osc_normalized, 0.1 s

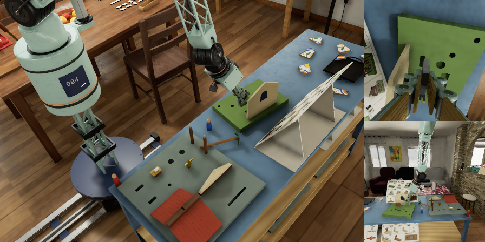R 733 465 121, 12 46 -88, -99 16 -5, 11. Camera 1349 -369 1064, -55 43 -72, 70 71 -11

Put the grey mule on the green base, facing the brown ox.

[0.014, 0.030, -0.056, 0.000, 0.000, 0.000, 0.99]
